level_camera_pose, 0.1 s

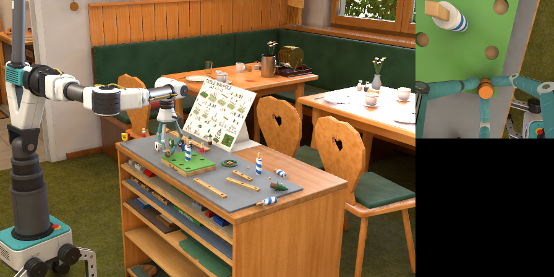R -176 809 2187, 0 100 0, -97 0 -26, 20, tips 0 -15 199, 15 8 199, -15 8 199. Base. Camera 1628, 0 32 95, 100 0 0
R456702797500600500403500474020t500500500i500500500m500500500 B500500500

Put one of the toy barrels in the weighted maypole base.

Rt500499500i501500500m499500500
